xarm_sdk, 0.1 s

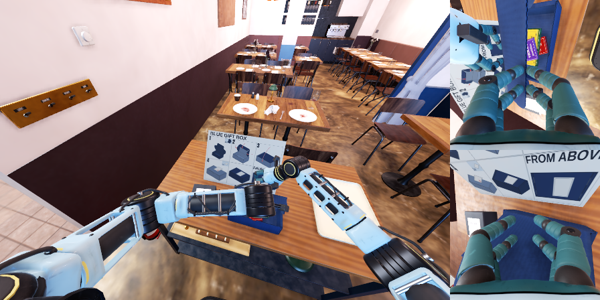R 584 -73 166, 28 41 -87, 9 -91 -40, 27, tips 19 -22 131, 19 21 131, -19 21 131, -19 -21 131. L 442 -43 230, 50 -5 -87, -86 9 -50, 3, tips 18 10 131, 19 -9 131, -19 -10 131, -19 10 131. Base. Camera 138 14 740, 74 13 -66, 18 -98 0
right.set_servo_cartesian([583.7, -72.8, 165.6, -155.0, -16.9, -1.8])
right.set_gripper_position(204)
right.move_thumb(18.6, -21.6, 130.7)
right.move_index(18.6, 21.4, 131.2)
right.move_middle(-18.6, 21.0, 131.1)
right.move_ring(-18.6, -21.2, 131.1)
left.set_servo_cartesian([442.5, -42.9, 229.9, -150.0, 0.1, -96.1])
left.set_gripper_position(21)
left.move_thumb(18.2, 9.6, 130.8)
left.move_index(18.6, -9.4, 131.0)
left.move_middle(-18.6, -9.8, 130.8)
left.move_ring(-18.6, 9.6, 131.1)
base.move(0.0, 0.0, 0.0)

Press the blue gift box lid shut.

right.set_servo_cartesian([579.4, -60.9, 163.0, -154.9, -16.9, -1.9])
right.set_gripper_position(205)
right.move_index(18.6, 21.3, 131.4)
right.move_middle(-18.6, 21.1, 130.9)
right.move_ring(-18.6, -21.4, 130.8)
left.set_servo_cartesian([441.5, -42.1, 207.5, -139.6, 0.1, -96.1])
left.set_gripper_position(23)
left.move_thumb(18.2, 8.9, 131.1)
left.move_index(18.6, -9.6, 131.1)
left.move_middle(-18.6, -9.8, 130.9)
left.move_ring(-18.6, 9.3, 131.4)
